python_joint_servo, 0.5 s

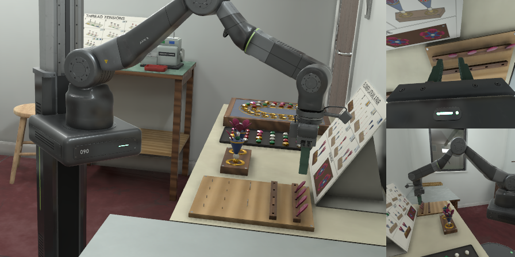R joints -31 64 48 0 69 -9, 678 296 79, -1 0 -100, 64 -77 -1, 33. Torso joints 462. Base. Camera 1569 -739 538, -77 58 -27, 59 81 6
arm.servo_j([-0.540, 1.118, 0.829, 0.007, 1.196, -0.155])
arm.gripper.move(0.033)
torso.move(0.462)
base.move(0.000, 0.000, 0.000)

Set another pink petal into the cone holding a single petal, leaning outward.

arm.servo_j([-0.536, 1.154, 0.801, 0.000, 1.183, -0.247])
